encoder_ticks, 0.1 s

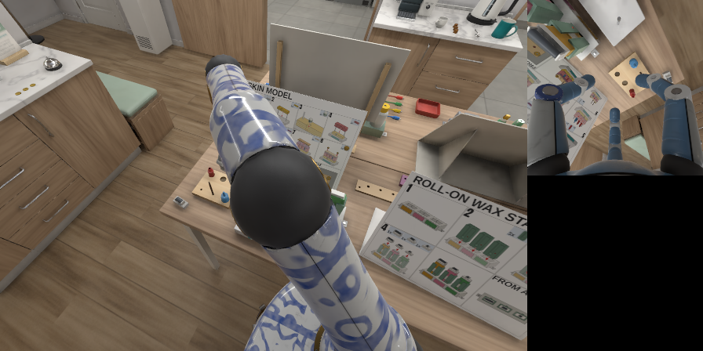R joints -81 36 -42 79 23 73 -72, 364 422 224, 1 0 -100, -36 93 -1, 66, tips 0 -41 146, 36 21 147, -36 20 147. Torso joints 578. Base. Camera 6 181 732, 53 24 -81, 41 -91 0
1127,2458,1575,2949,2313,2882,1223,66,0,-41,146,36,21,147,-36,20,147,578,0,0,2048

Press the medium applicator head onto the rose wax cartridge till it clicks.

1126,2458,1574,2949,2313,2882,1224,66,0,-41,146,36,20,147,-36,20,146,578,-2,29,2048
